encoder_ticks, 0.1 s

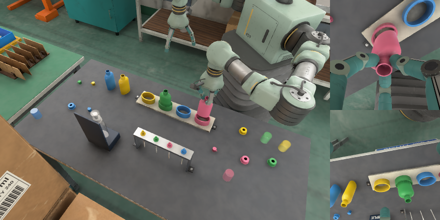R joints 96 41 -75 118 -125 132 121, 417 -176 259, 0 0 -100, 0 100 0, 142, tips 0 -82 147, 71 41 147, -71 41 147. L joints 95 38 -89 121 -121 111 -7, 417 147 180, 0 0 -100, 59 -81 1, 17, tips 0 16 146, 15 -9 146, -15 -8 146. Torso joints 411. Base. Camera 828 626 861, -25 -57 -79, -92 39 1
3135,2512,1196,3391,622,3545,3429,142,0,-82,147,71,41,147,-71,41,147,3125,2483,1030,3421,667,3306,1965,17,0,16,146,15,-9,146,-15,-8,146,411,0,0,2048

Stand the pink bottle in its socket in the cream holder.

3135,2512,1196,3391,622,3545,3429,142,0,-82,147,71,41,147,-71,41,147,3115,2486,1020,3423,660,3292,1939,2,0,9,143,7,-4,142,-6,-4,142,411,0,0,2048
